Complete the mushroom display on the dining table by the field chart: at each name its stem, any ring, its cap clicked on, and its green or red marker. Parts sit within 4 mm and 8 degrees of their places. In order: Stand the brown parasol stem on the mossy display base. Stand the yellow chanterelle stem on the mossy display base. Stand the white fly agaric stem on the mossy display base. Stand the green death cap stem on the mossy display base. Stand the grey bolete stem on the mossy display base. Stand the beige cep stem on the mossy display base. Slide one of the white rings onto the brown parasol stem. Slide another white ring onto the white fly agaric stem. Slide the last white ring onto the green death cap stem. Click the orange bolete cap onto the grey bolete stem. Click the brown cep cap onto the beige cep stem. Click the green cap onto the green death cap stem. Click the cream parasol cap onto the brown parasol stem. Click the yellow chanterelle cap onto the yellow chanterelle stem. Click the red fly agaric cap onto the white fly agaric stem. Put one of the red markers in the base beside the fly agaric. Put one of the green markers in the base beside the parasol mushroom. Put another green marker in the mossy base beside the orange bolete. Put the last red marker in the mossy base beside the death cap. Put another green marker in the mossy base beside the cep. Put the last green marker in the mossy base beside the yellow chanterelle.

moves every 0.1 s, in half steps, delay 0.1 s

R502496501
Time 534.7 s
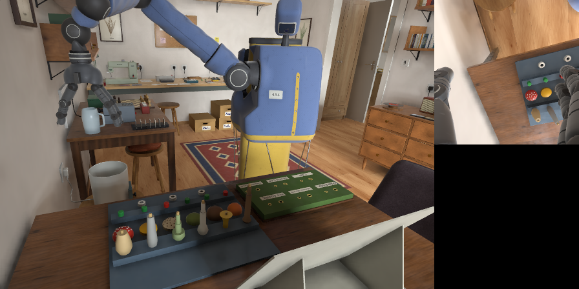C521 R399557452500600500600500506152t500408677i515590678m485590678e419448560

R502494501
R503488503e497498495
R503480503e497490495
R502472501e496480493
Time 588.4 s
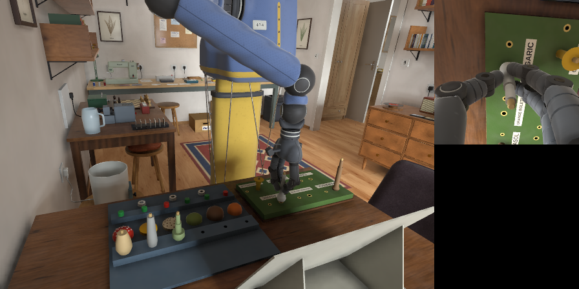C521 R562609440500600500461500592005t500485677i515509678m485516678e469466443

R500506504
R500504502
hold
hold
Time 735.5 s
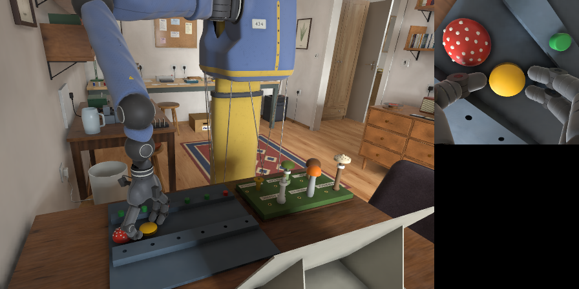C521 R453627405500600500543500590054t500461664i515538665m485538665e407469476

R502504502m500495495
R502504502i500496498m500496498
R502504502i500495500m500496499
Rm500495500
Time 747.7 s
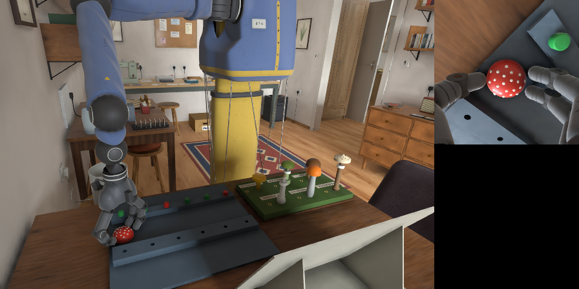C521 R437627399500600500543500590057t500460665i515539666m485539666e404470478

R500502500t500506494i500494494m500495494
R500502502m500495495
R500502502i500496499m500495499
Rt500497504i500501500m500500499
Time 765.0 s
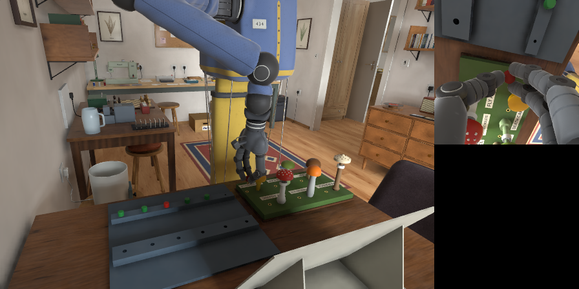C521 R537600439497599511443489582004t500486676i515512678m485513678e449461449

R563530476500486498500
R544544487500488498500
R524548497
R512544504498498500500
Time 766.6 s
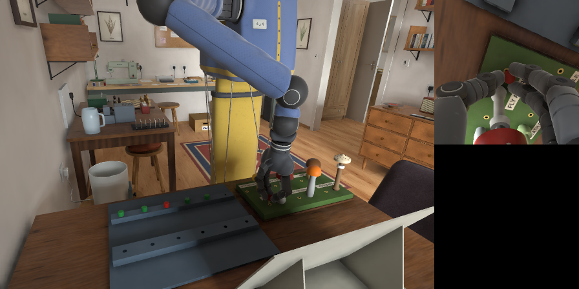C521 R551614435497599511435490575004t500486676i515512678m485513678e464470445

R502498502
R504502504
R506504504
R504504502
R502502502
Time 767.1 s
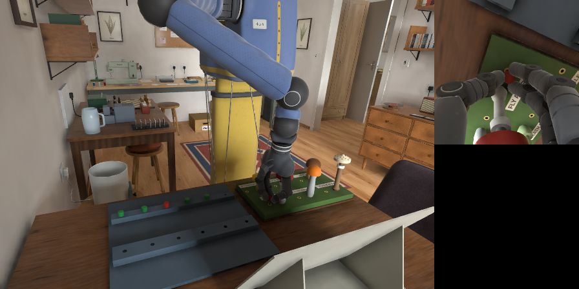C521 R552615435497599511435489575004t500486676i515512678m485513678e465471445

R500504502
R500504502
R502504504
R502506504
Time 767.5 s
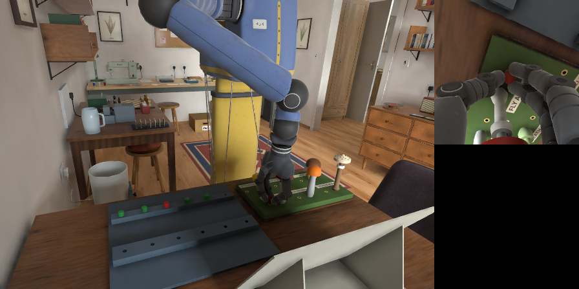C521 R552617435497599511435489575004t500486676i515512678m485513678e465472445

R500506502
R500506502e504504500
R500506502e504504500
R502504502e504504500
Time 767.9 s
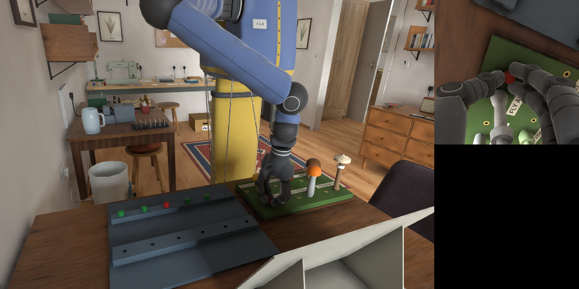C521 R552619435497599511435489575004t500486676i515512678m485513678e466473445

hold
R500496502
hold
hold
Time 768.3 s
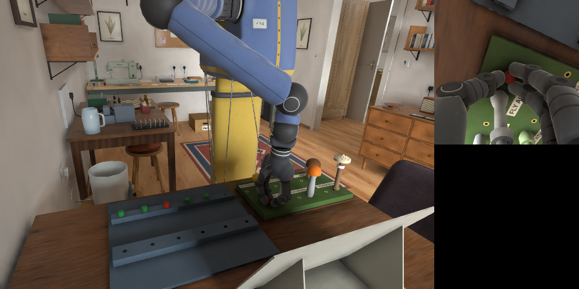C521 R552619435497599511435490575004t500487676i515512678m485513678e466473445

hold
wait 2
Rt500503499i500497499m500497499
Rt500501500i500499500m500499500
Rt500499500i500502500m500502500
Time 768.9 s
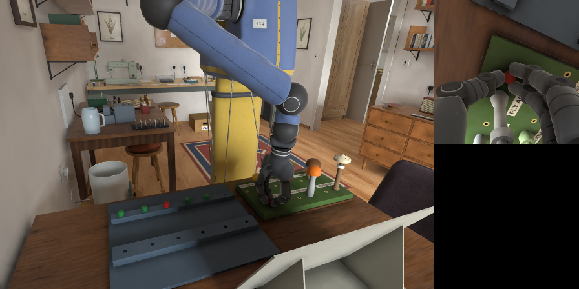C521 R552619435497599511435490575005t500486676i515513678m485514678e466473445

Rt500497500i500503500m500503500
Rt500496500i500504500m500504500
Rt500491500i500509500m500508500
Rt500484500i500514500m500515500
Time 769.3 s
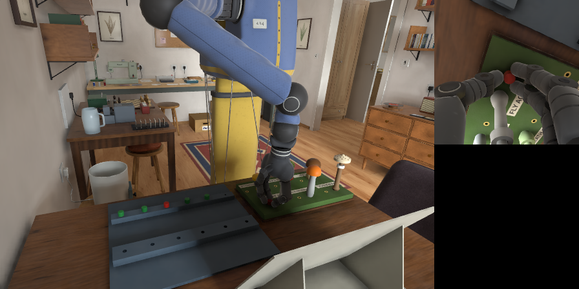C521 R551619435497599511435490575013t500482676i515517678m485518678e466473445

Rt500483500m500511500
Rt500485500i500507500
Rt500489500
Rt500493501
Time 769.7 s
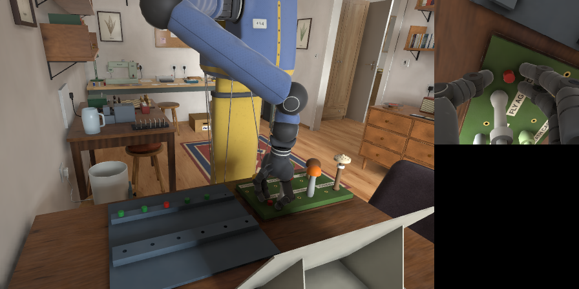C521 R551619435497599511435490575040t500466675i515528678m485529678e466472445

hold
R502492504t500498502
R502482504t500499502
R498464500t500504501
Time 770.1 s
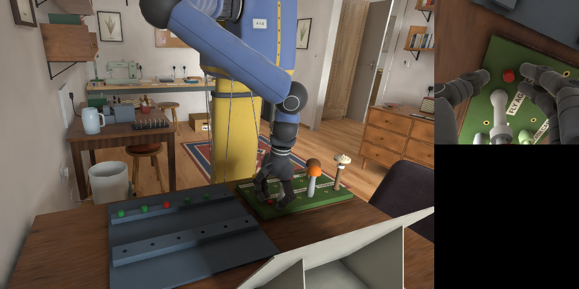C521 R552617435497599511435490575044t500463677i515528678m485529678e465472445

R492442498t500506500
R486430498t500506499
R482434503500502500500
R468446505500506500500
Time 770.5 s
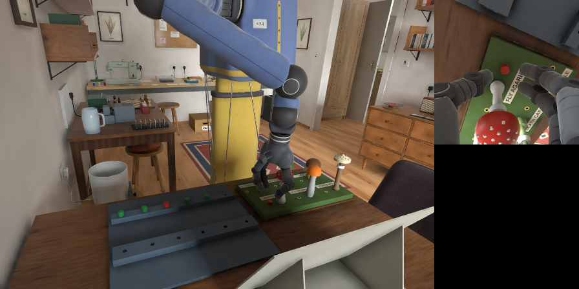C521 R549604434498599511435490576037t500469677i515529678m485529678e459464446

R444460512500510502500t500501500
R424474514500512502500e427484526
R410488515502514502500e419486532
R402498517502516500500
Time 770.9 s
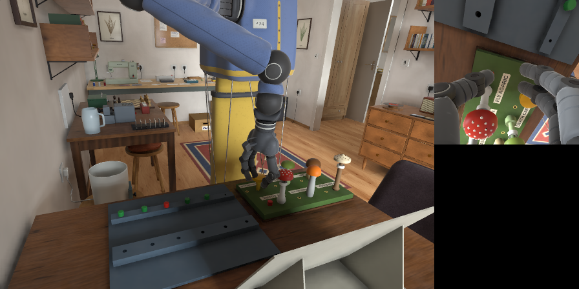C521 R533599437498599511442490581036t500470676i515528678m485529678e443460451

R401504519500516500500
R402510517500516502500
R404516517500516502500
R410524515500516502500e429508546
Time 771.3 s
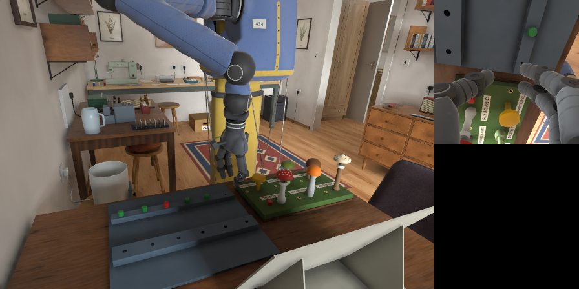C521 R512601440499599511453490587036t500470676i515528678m485529678e424461462

R418534514500514502500e443510540
R436540512500510502500e461516529
R460540509500506500500e478516517
R480530505498504500500e494516506
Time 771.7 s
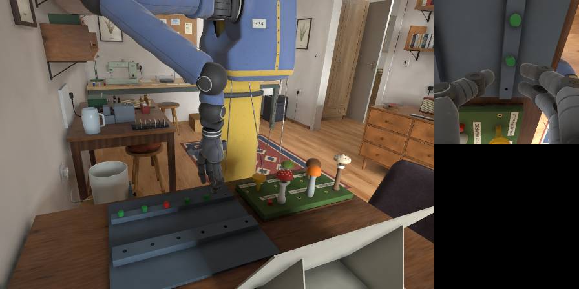C521 R497610442499599511460489591036t500470676i515529678m485529678e415464468

R494522504
R498512504500502500500
hold
hold
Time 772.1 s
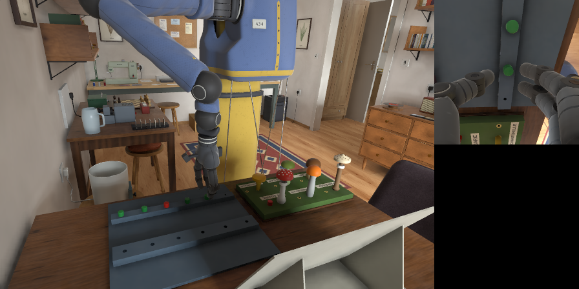C521 R496614442500599511461490592036t500470676i515529678m485529678e415466468

hold
R502504504t500505500i500495500m500495500
R502514504
R502522504t500505500m500495500
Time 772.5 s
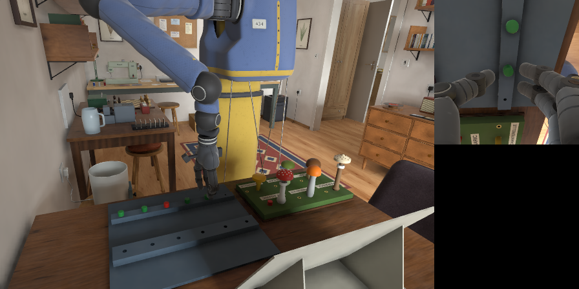C521 R496615442500599511461490592030t500473676i515525678m485526678e415466468

R500524504t500505500i500495500m500495500
R500518504t500505500i500495500m500495500
R500512502t500505500m500495500
Rt500505500i500495500m500495500
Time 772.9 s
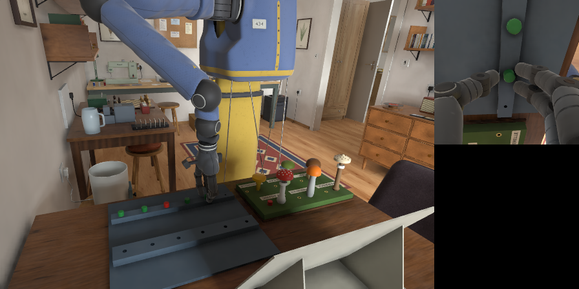C521 R496620442500599511461489591019t500479676i515520678m485520678e417469467

Rt500505500i500495500m500495500
Rt500505500m500495500
Rt500505500i500495500m500495500
R502498502t500505500i500495500m500494500
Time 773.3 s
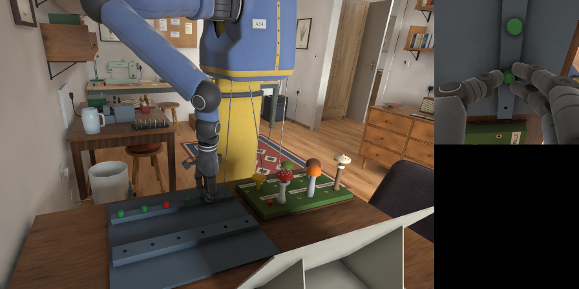C521 R496620442500599511461490592008t500485677i515516678m485515678e417469467

Rt500499500i500495500m500499500
Rt500499500i500495500m500500499
R502498502t500503498i500498499m500496498
Rt500508497i500497498m500494498
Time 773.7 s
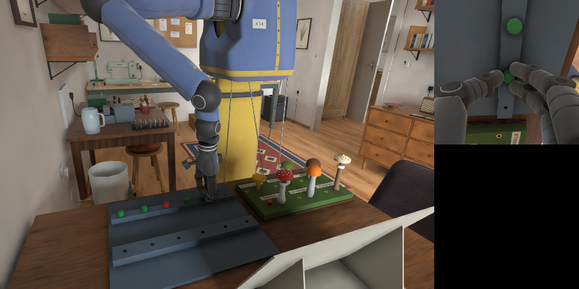C521 R496620443499599511461489592007t500484677i515513679m485514678e417469467

Rt500510497i500497498m500493498
R500496502t500507498m500495499
R500492502m500494498
R502484502i500496499m500493498
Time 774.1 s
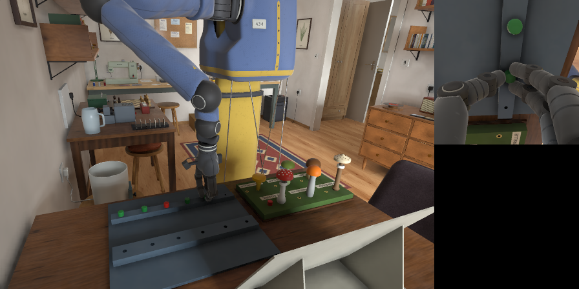C521 R496620442500599511461490592004t500487676i515513678m485514679e417469467

R502474504
R500460504
R502448502
R508436502t500506497e488470506
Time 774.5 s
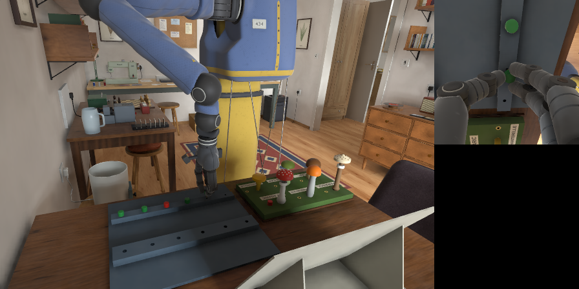C521 R496612442500599511461490592004t500487677i515513678m485514679e414466469

R518428505t500507497i500496498m500493497e494468502
R544430507500498500500t500508497i500495498m500492497e514472488
R572438512
R592450515502498502500
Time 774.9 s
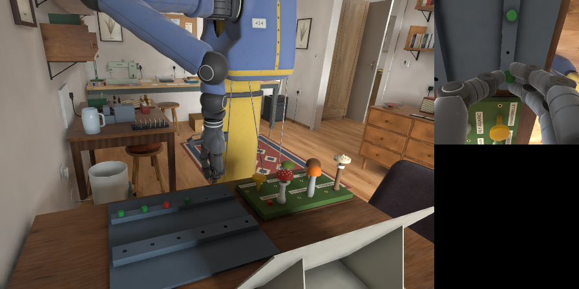C521 R505598444500599510460491591004t500487676i515513678m485513679e416459467

R601460517502496500500
R605468517
R605472519502498498500e581494452
R607476519502496498500
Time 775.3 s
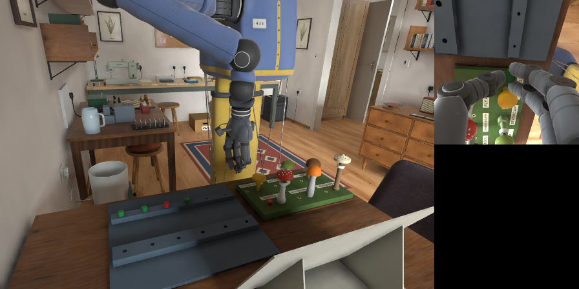C521 R528591447500599511458490590004t500487677i515513678m485513679e432458457

R607478517
R607478517502498498500
R607480519502496498500e589502463
R607480519e593496465
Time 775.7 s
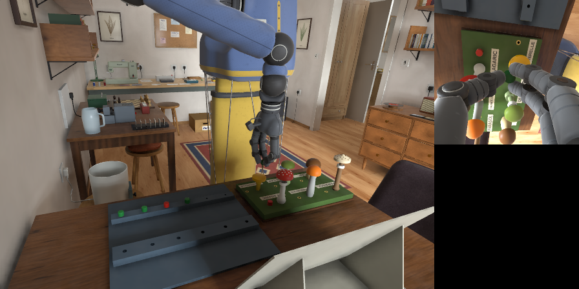C521 R551587450501599512456489589004t500487677i515513678m485513679e452458448

R607480517500496498500
R607478517
R607478517500498498500
R609482517500496498500e597498481
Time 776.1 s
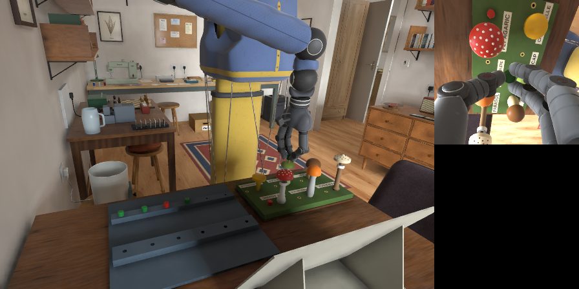C521 R574583453502599513454490588004t500487677i515513678m485513679e472457442

R609488517
R609494519500498496500
R605504519
R586514513500498498500
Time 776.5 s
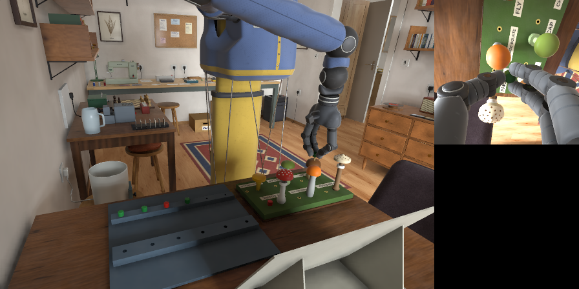C521 R597582457503599513452490587004t500487677i515513678m485513679e494459439

R566532512e566524500
R538556509e542536503
R516572504e524546503
R502586502
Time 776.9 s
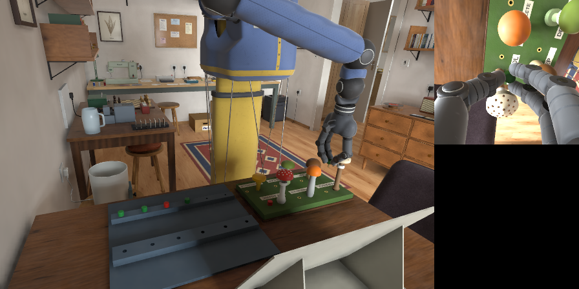C521 R607593458503599514451489587004t500487677i515513678m485513679e505465440

R500594504
R504578504
R506560506
R506538504
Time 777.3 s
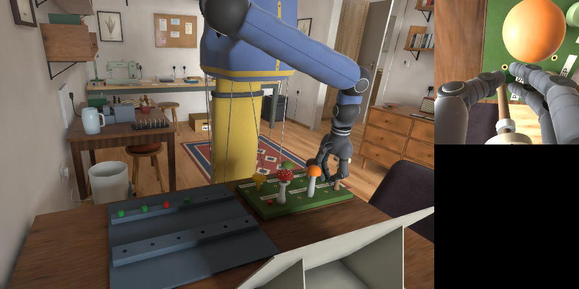C521 R608611458503599514451489587004t500487677i515513678m485513679e509477441

R504520504
R502508504
hold
hold
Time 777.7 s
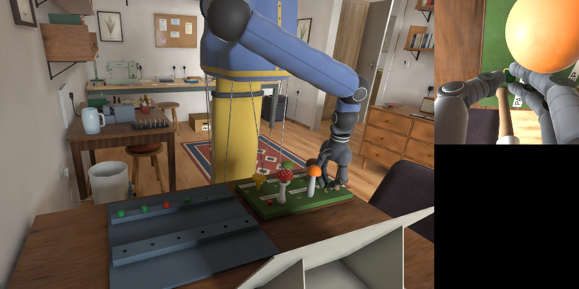C521 R608614459503599513451490587004t500487677i515513678m485513679e509479442

hold
R504498502
R508500502
R508502502
R504502502
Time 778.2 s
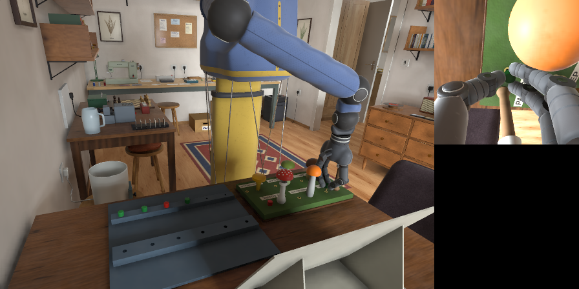C521 R609615459503599513451490587004t500487677i515513678m485513679e510480442

R500504504
R500506504
R500508502
R500508500
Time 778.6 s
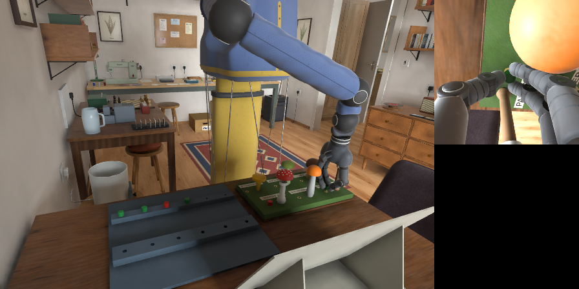C521 R609617459503599513451490587004t500487677i515513678m485513679e511481442

R500508502
R500508502
R500506502
hold
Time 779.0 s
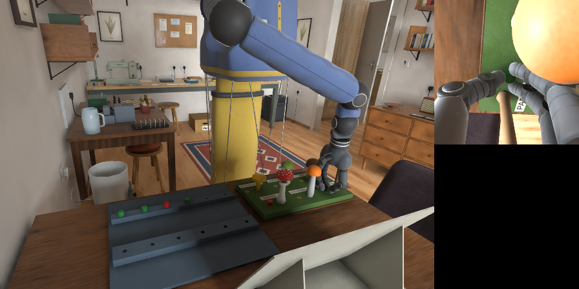C521 R609619459503599513451490587003t500487677i515513678m485513679e511482442

hold
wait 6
R502498502t500504498i500498499m500496498
Rt500501500i500499500m500499500
Rt500498500i500502500m500501500
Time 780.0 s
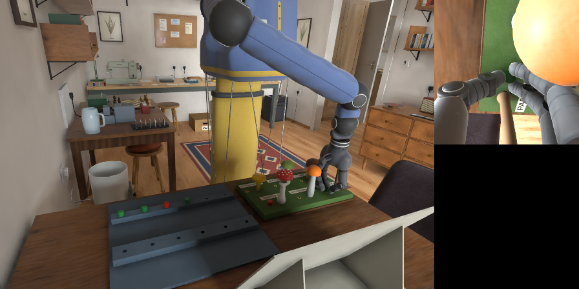C521 R609619459503599513451490587004t500487676i515513678m485514679e511482442

Rt500497500i500503500m500503500
R500498502t500496500i500504500m500504500
Rt500491500i500509500m500508499
Rt500482500i500516500m500515499
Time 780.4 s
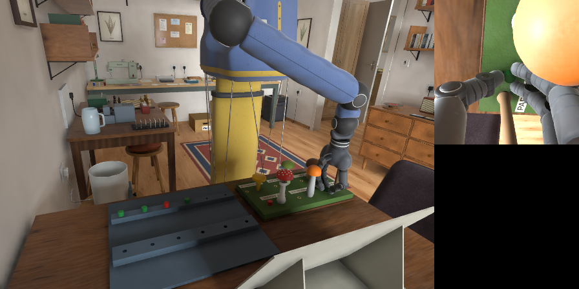C521 R609619459503599513451490587013t500483676i515518678m485518679e511482442

Rt500481500i500511500m500511499
Rt500483500
Rt500489500m500501500
hold
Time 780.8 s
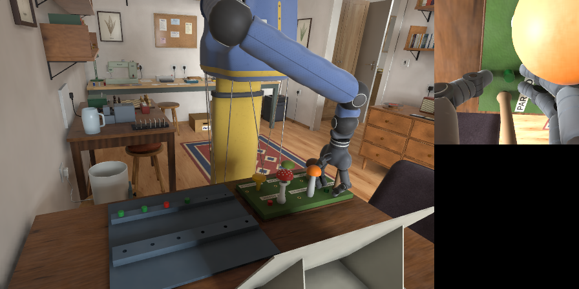C521 R609618459503599513451490587041t500465675i515528678m485529678e511482442

Rt500496501
R502492502t500498501
R502478502t500500501
R498458500t500504501
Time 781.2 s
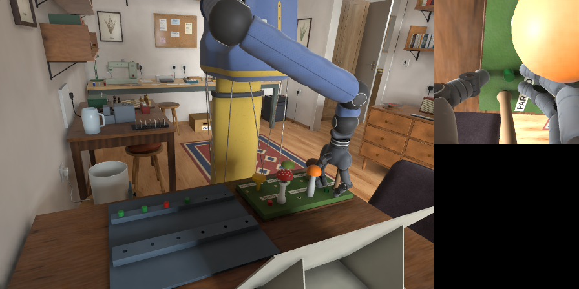C521 R610617459503599513451490587044t500463676i515528678m485529678e510481442

R490436498t500507500
R488418498t500506500
R494404500
R498402502e488440492
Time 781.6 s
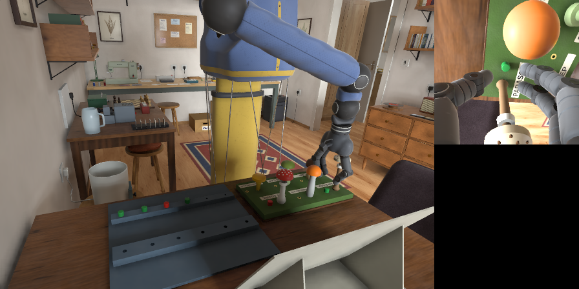C521 R607600458504599513452491587037t500469676i515529678m485529678e505472440

R496412502
R478428499
R452444493
R424460488500502502500
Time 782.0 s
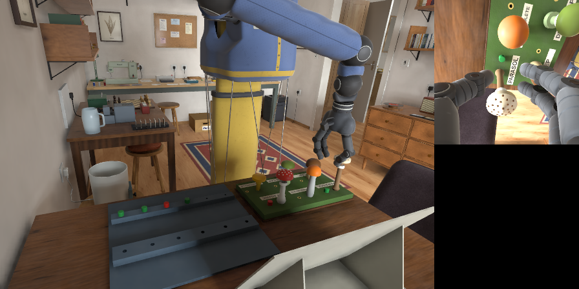C521 R602585457504599513452491587036t500470676i515529678m485529678e497461439

R406474487
R400484485500502504500e410482509
R398492485e412482511
R398498485500502504500
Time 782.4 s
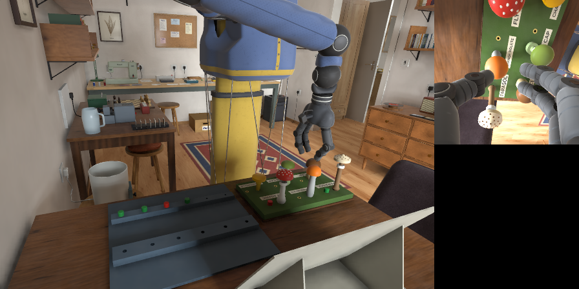C521 R580581453502599512453490588036t500470676i515529678m485529678e478456441

R396504487
R397498483500502502500
R395502483500504504500
R398502485e411494531
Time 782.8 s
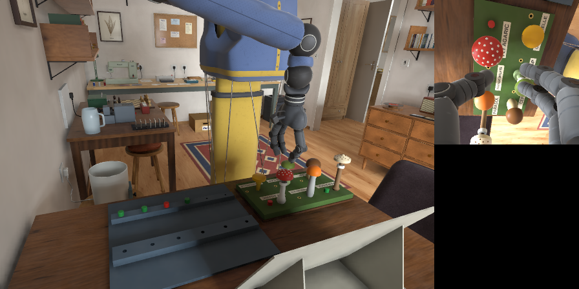C521 R557582449501599512455490589036t500470676i515529678m485529678e457456446

R398504485498502504500e415492531
R398502485498502504500e415496533
R398502485498502504500e413498541
R397502483498504502500e417496542
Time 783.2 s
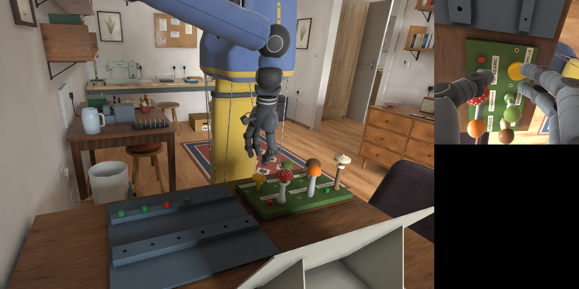C521 R535583445499599511457490590036t500470676i515529678m485529678e438455454

R395504483e415500543
R397500483498502502500
R398508485498502504500
R398508485
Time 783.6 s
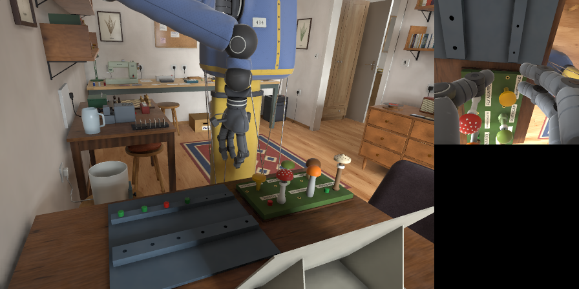C521 R511585441498599510459490590036t500470676i515529678m485529678e420455464

R397508483500502504500
R400516485498504504500e441502546
R402524485e447502546
R418534486498502502500
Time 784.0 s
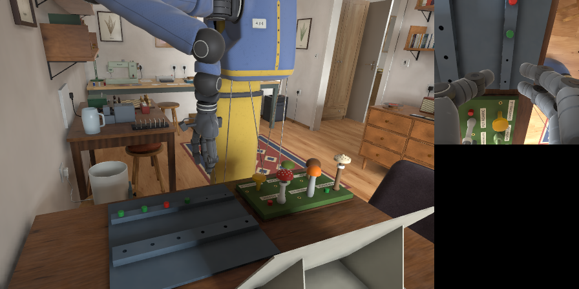C521 R489589437497599510460489591036t500470676i515529678m485529678e406455475

R438544490
R462560497
R486572498
R498574502
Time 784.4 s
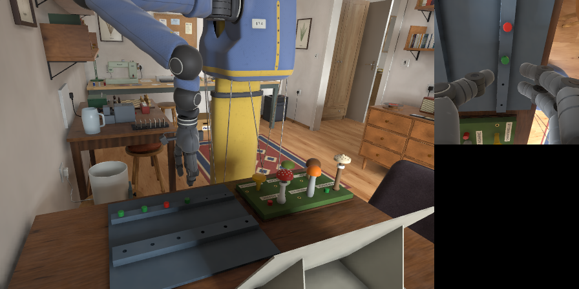C521 R479602435496599511461489591036t500470676i515529678m485529678e405460477

R502562504
R500542504
R500526504e510508492
R502512502
